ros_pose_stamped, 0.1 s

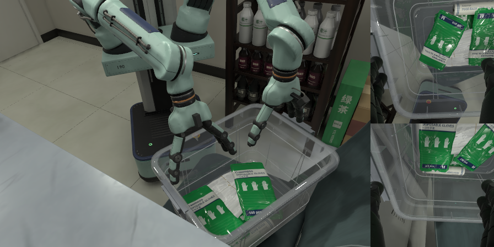R 819 41 392, 33 13 -94, -36 93 1, 152, tips 0 -92 177, 15 90 178, -15 90 178. L 749 283 395, 0 0 -100, 37 -93 0, 152, tips 0 92 177, 15 -91 178, -15 -91 178. Camera 1300 -50 958, -75 9 -65, 19 98 -9
right_pose: {position: {x: 0.8195, y: 0.0408, z: 0.3918}, orientation: {x: -0.180, y: 0.967, z: 0.036, w: 0.175}}
right_gripper: {position: 0.1523}
right_thumb: {thumb_x: 0.0000, thumb_y: -0.0918, thumb_z: 0.1767}
right_index: {index_x: 0.0152, index_y: 0.0902, index_z: 0.1782}
right_middle: {middle_x: -0.0152, middle_y: 0.0902, middle_z: 0.1782}
left_pose: {position: {x: 0.7487, y: 0.2833, z: 0.3947}, orientation: {x: -0.983, y: -0.186, z: 0.000, w: 0.002}}
left_gripper: {position: 0.1523}
left_thumb: {thumb_x: 0.0000, thumb_y: 0.0920, thumb_z: 0.1766}
left_index: {index_x: 0.0152, index_y: -0.0906, index_z: 0.1780}
left_middle: {middle_x: -0.0152, middle_y: -0.0906, middle_z: 0.1780}

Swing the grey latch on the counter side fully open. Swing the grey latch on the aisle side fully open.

right_pose: {position: {x: 0.8289, y: 0.0507, z: 0.3686}, orientation: {x: -0.180, y: 0.967, z: 0.035, w: 0.179}}
right_thumb: {thumb_x: 0.0000, thumb_y: -0.0917, thumb_z: 0.1767}
left_pose: {position: {x: 0.7475, y: 0.2775, z: 0.3704}, orientation: {x: -0.983, y: -0.186, z: -0.002, w: 0.001}}
